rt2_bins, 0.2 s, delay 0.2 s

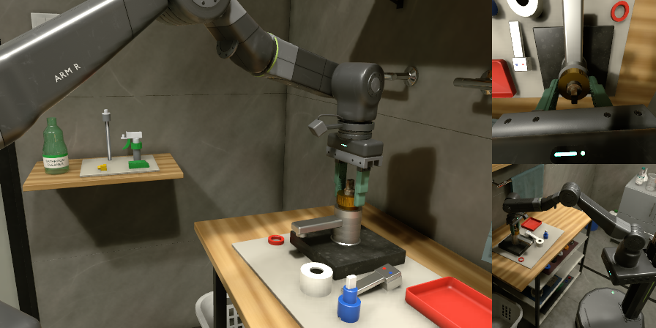R 715 -322 136, 0 0 -100, 56 83 0, 47. Camera -60 -506 410, 85 46 -26, 48 -88 1

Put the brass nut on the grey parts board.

0 127 128 152 128 128 63 168
